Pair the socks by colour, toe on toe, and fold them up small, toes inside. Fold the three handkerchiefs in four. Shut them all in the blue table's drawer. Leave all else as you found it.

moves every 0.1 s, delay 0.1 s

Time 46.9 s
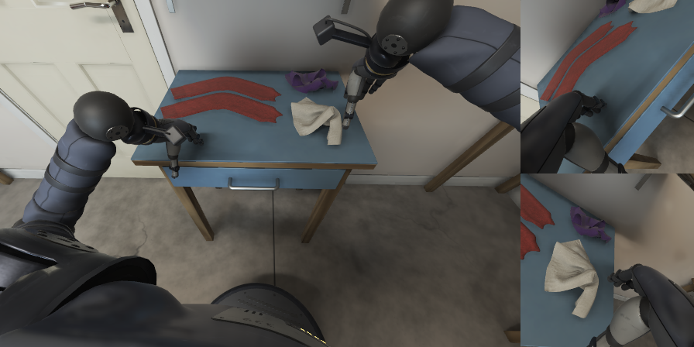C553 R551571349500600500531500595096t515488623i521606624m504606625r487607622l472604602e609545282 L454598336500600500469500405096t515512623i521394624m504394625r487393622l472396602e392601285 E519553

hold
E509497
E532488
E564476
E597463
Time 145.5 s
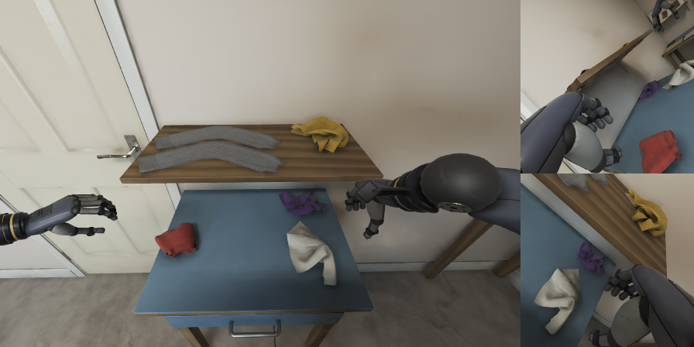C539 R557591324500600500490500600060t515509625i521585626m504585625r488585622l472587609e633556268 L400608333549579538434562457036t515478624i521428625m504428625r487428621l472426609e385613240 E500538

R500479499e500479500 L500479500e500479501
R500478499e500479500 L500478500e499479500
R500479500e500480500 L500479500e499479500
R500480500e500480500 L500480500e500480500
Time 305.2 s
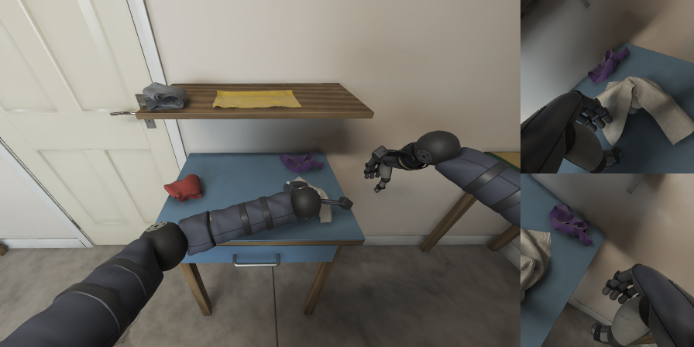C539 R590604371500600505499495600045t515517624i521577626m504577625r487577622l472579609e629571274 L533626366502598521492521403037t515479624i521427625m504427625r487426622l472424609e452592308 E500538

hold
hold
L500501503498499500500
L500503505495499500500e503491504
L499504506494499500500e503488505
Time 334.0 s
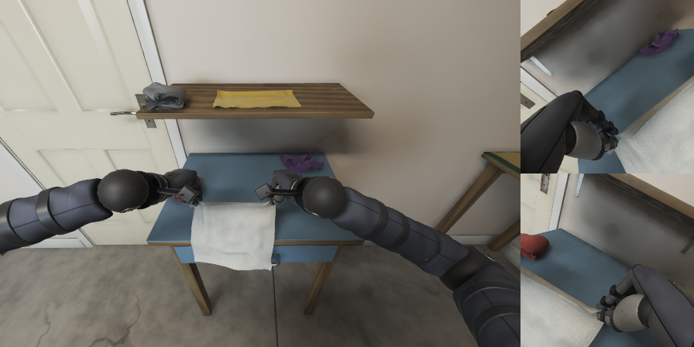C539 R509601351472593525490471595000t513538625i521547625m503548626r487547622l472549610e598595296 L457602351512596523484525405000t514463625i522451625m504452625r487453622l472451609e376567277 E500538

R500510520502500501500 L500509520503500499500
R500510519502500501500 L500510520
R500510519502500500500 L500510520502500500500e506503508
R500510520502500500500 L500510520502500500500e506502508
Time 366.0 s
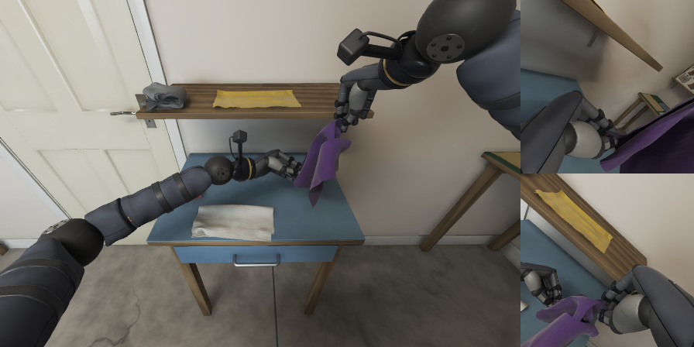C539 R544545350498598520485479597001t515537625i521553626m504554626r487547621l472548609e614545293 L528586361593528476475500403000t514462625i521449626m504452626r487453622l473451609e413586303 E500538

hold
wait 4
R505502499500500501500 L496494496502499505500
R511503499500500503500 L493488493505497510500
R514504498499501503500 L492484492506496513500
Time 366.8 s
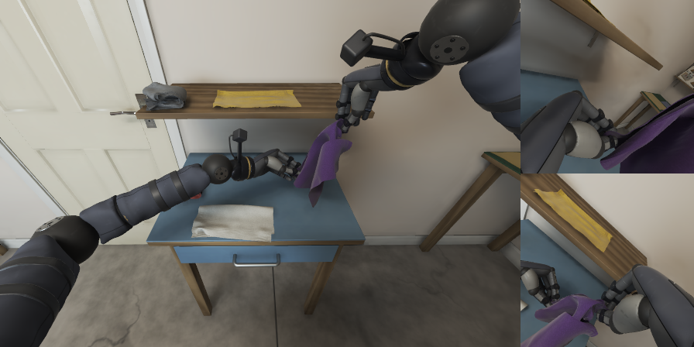C539 R547546350495598520486479597001t515537625i521553626m504554626r487547621l472548609e617546291 L526583359590538480478502403000t514462625i521449626m504452626r487453622l473451609e410581304 E500538

R514504498499501503500 L492485492506496513500e491473503
R513504498500501503500 L492485493507497513500e492475502
R513504499500500503500 L492486493506497513500
R514504499500500503500 L492486492506497513500
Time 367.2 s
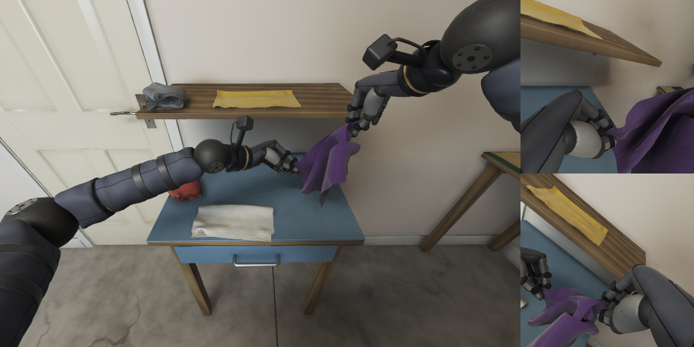C539 R553548349491598520488479597001t515537625i521553626m504554626r487547621l472548609e621549286 L522578357582556489482507402000t514462625i521449626m504452626r487453622l473451609e407571305 E500538

R514504498499501503500 L493485492506496513500
R512508498500500502500 L496484491506496514500
R511511498501499502500 L499483491506496515500
R511513498501500503500 L500483490505496516500
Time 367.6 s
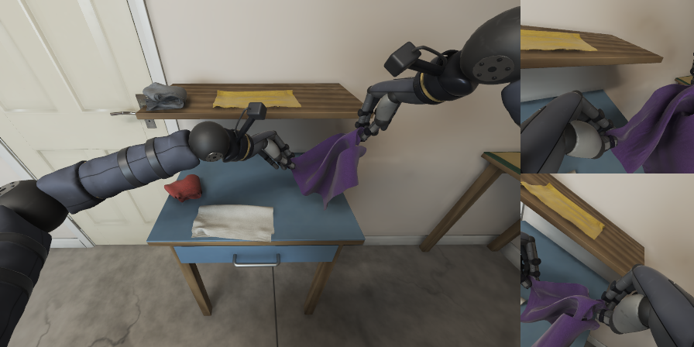C539 R558552349487597520488478597001t515537625i521553626m504554626r487547621l472548609e626553281 L520571353568573500486513402000t514462625i521449626m504452626r487453622l473451609e408561306 E500538

R512512499501500504500 L501483490505496516500
R511513499501499503500 L501483490506495515500
R511513498500499503500 L500483490506495515500
R511513498500499503500 L500483490505496516500
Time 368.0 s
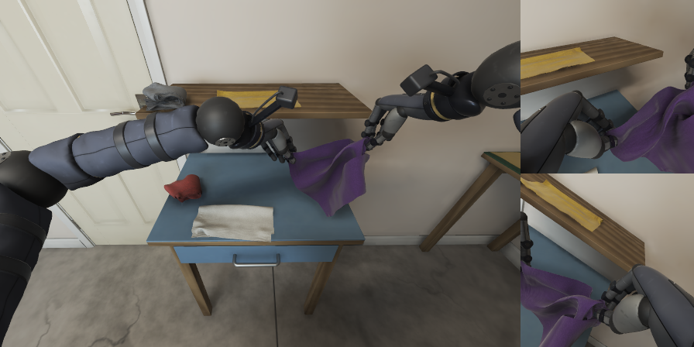C539 R562557348483596521489477597001t515537625i521553626m504554626r487547621l472548609e630557273 L520565350552585510490518402000t514462625i521449626m504452626r487453622l473451609e414548309 E500538

R510511498501500503500 L500484490505496515500e517468501
R507507499 L500490494503497509500e512479500
L500496498501499503500e505493500
Le500500500
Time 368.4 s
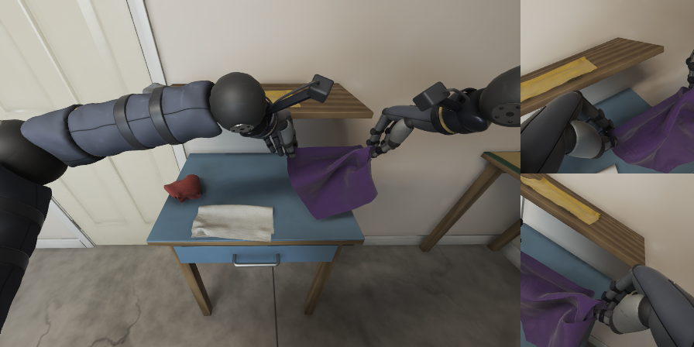C538 R565560348480596522489476596001t515537625i521553626m504554626r487547621l472548609e632558269 L519561348539591516491521403000t514462625i521449626m504453625r487453622l473451609e418540309 E500538

hold
hold
hold
L501500499
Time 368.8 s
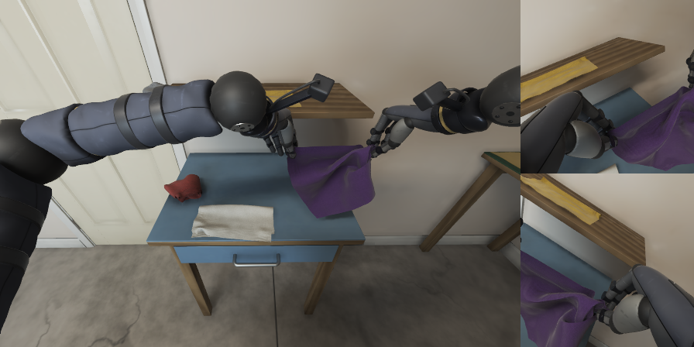C539 R565560348480596521489476597001t515537625i521553626m504554626r487547621l472548609e633558269 L519561348539591516491521403000t514462625i521449626m504453625r487453622l473451609e418539309 E500538

R500499499 L501500499
hold
hold
hold
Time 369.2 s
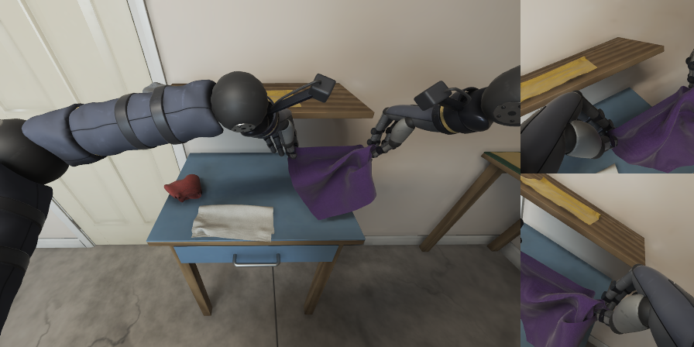C539 R565560348480596521489476597001t515537625i521553626m504554626r487547621l472548609e633558269 L519561348539591516491521403000t514462625i521449626m504453625r487453622l473451609e419539309 E500538

R500500500 L500500500
hold
hold
hold
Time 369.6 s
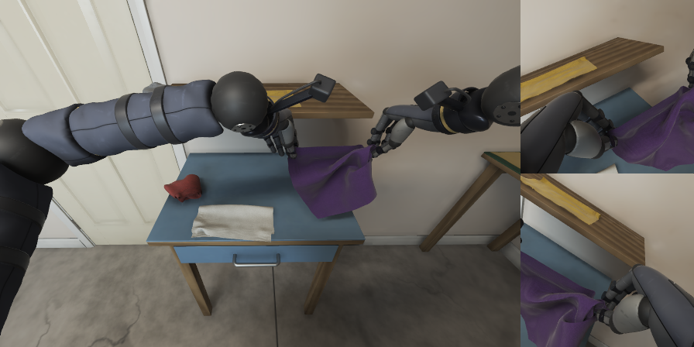C539 R565560348480596521489476597001t515537625i521553626m504554626r487547621l472548609e633558269 L519561348539591516491521403000t514462625i521449626m504453625r487453622l473451609e419539309 E500538

hold
hold
hold
hold
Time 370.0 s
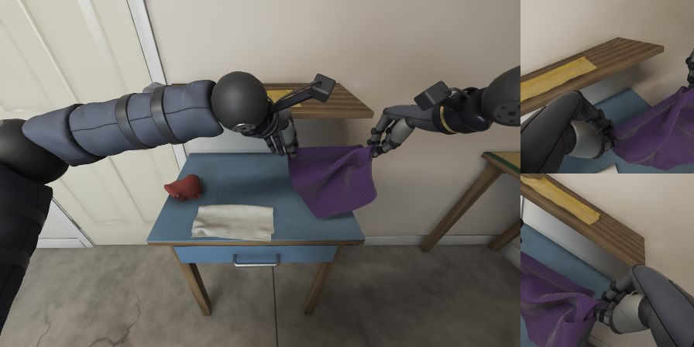C539 R565560348480596521489476597001t515537625i521553626m504554626r487547621l472548609e633558269 L520561348539591516491521403000t514462625i521449626m504453625r487453622l473451609e419539309 E500538

hold
hold
R492503500498499506500 L495490500499500501500
R484507500495498512500 L491480500
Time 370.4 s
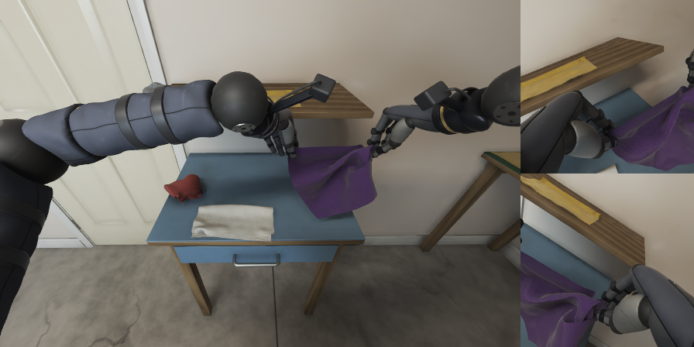C539 R563561348474595519490478597001t515537625i521553626m504554626r487547621l472548609e633558269 L518558348538591515491520402000t514462625i521449626m504453625r487453622l473451609e419539309 E500538

R480508501494498515500 L489476500499500501500
R480508501494499515500 L489477500499500502500
R480509501494499515500 L489477500499499502500
R480509500494499514500e499504501 L490477500499499502500e497485494
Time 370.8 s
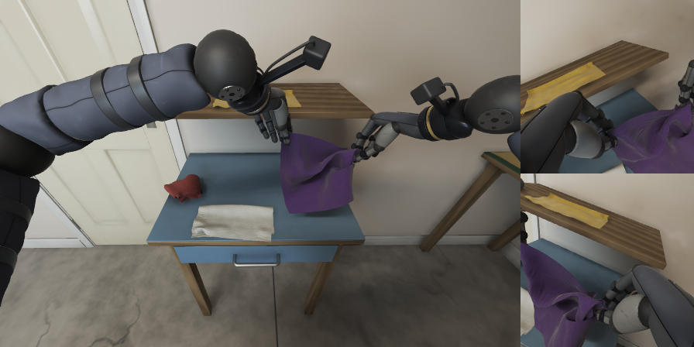C539 R554564348456589511492484598001t515537625i521553626m504554626r487547621l472548609e632562270 L514550347536592514491518402000t514462625i521449626m504453625r487453622l473451609e417534307 E500538

R479509500495499514500 L491480500498499503500e499484494
R476508500496500514500 L492482500498499503500
R475509500496500514500 L494484500499498504500
R475509500496500513500 L494485500499498504500
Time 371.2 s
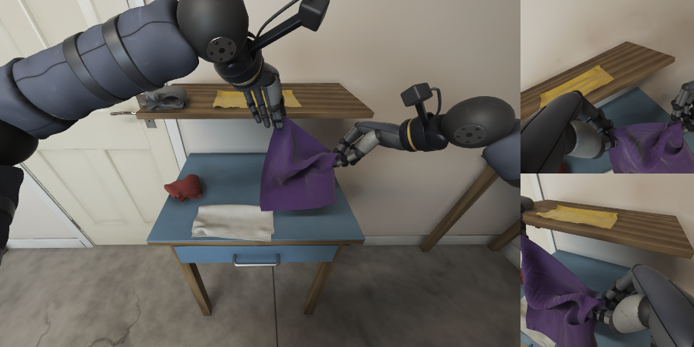C539 R544567348438579504494489599001t515537625i521553626m504554626r487547621l472548609e631565272 L510542348532594512492516402000t514462625i521449626m504453625r487453622l473451609e417528305 E500538

R476509500496500513500 L493485500499498504500
R477508500497500513500 L493485500499498504500
R485505500498501508500 L496490500
hold
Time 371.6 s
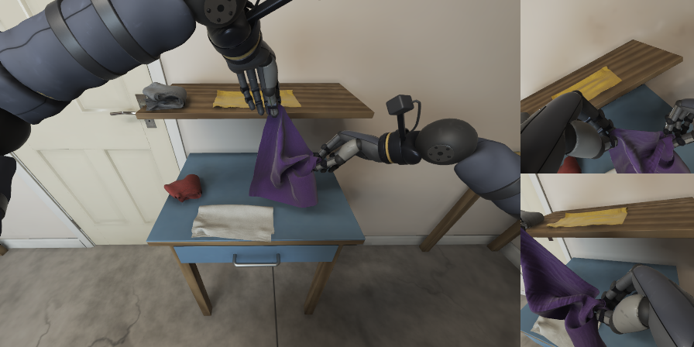C539 R534570347426567501495493600001t515537625i521553626m504554626r487547621l472548609e629569274 L508536348527596512494514401000t514462625i521449626m504453625r487453622l473451609e419524304 E500538

L500500500
hold
hold
hold
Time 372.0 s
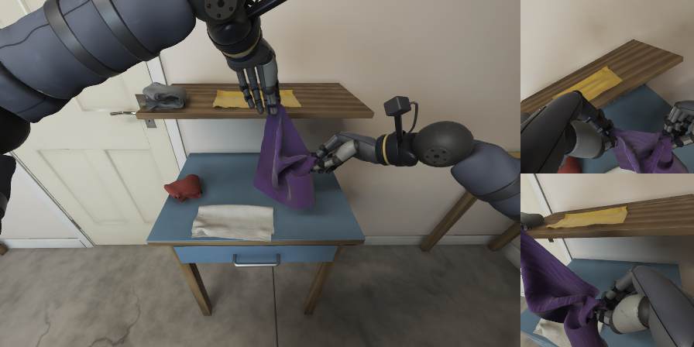C539 R534570347426567501496494600001t515537625i521553626m504554626r487547621l472548609e629569274 L508536348527596512494514401000t514462625i521449626m504453625r487453622l473451609e419524304 E500538

R499500500 L499500500
R499500501 L498500501
hold
hold
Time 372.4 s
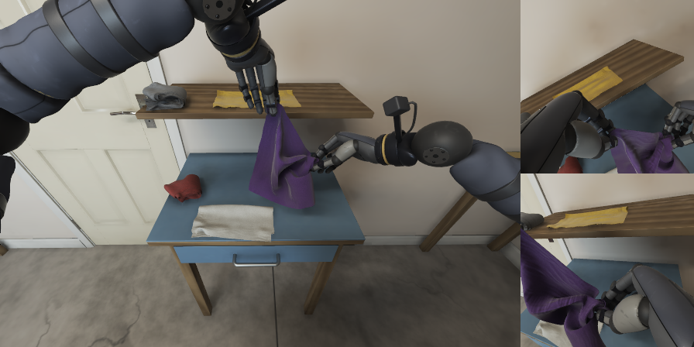C539 R534570348426567501496493600001t515537625i521553626m504554626r487547621l472548609e629569274 L507536348527596512494514401000t514462625i521449626m504453625r487453622l473451609e419524304 E500538

hold
hold
hold
R500501500t501512496i500495498m500497498r500503501l500503500
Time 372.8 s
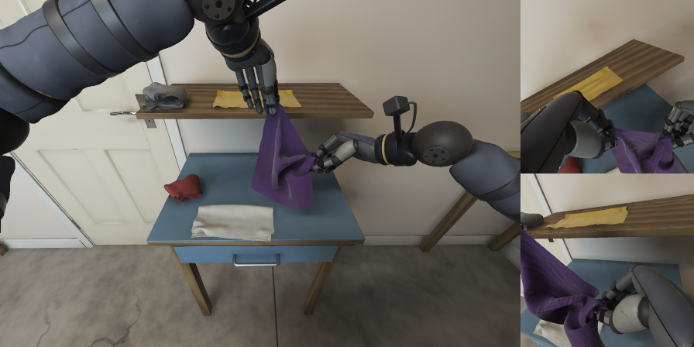C539 R534570348426567501496493600001t515537625i521553626m504554626r487547621l472548609e629569274 L507536348527596512494514401000t514462625i521449626m504453625r487453622l473451609e418524304 E500538

R501501500t500501498i500505499m500505499r500512501l498512501
R501501500t500489499i500514500m500513499r499517501l499519501
R501501500t500485500i500517500m500513499r500517500l500519500
R501501500t500486501m500512500r501509499l501510499
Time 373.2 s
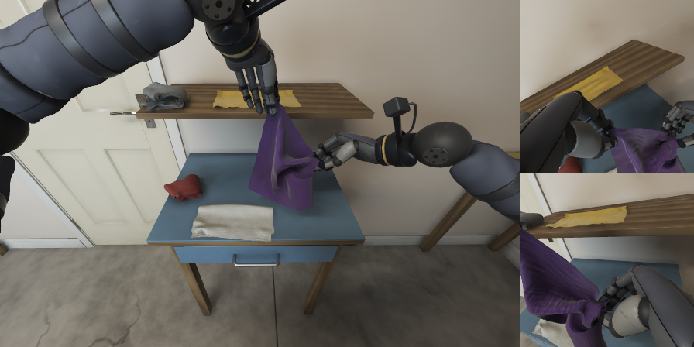C539 R534571348426567501496493600020t515530624i521565626m504565625r487563622l471566610e629569274 L507536348527596512494514401000t514462625i521449626m504453625r487453622l473451609e418524304 E500538

R501501499i500506500m500506500r501508499l502507499
R501501499t500498500i500501500
R502501500500500501500
R507505500499500505500
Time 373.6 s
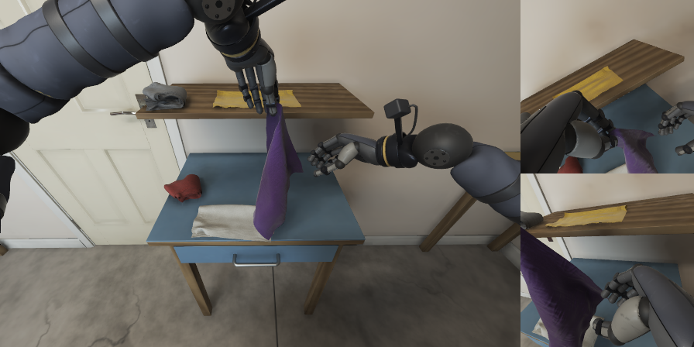C539 R535571348426567501496493600032t515523624i521570626m504571625r488571621l473573609e630569273 L507536348527596512494514401000t514462625i521449626m504453625r487453622l473451609e419524304 E500538

R512509500498500509500
R515510500498501511500
R515510500498501512500
R514510500497501512500
